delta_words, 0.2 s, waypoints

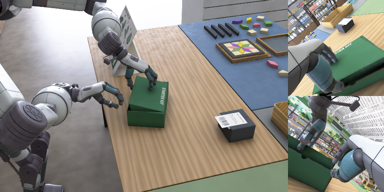R -147 827 1128, 77 63 -10, 63 -78 -8, 17, tips 21 39 153, 30 76 154, 6 77 154. L -42 824 1250, 10 100 -1, -99 10 12, 67, tips 20 -14 153, 30 -100 155, 6 -104 155. Base. Camera 941, -2 58 82, 100 4 0

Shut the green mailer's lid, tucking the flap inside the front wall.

R left 13 up 8 near 36 tipaway 0 close 1t500501500i500500501m500500500 L left 9 down 8 tipaway 1 tipleft 10 close 15t501488500i500507499m500506499 B500500500
